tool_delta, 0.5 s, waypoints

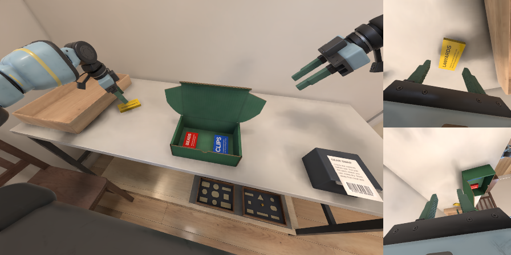R 345 204 384, -51 84 16, -25 3 -97, 47. L -332 357 522, 25 95 17, -54 -1 84, 78. Base. Camera 429, 0 74 67, 100 0 0

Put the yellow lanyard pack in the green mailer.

R500500500 L506506553500501499490 B500500500
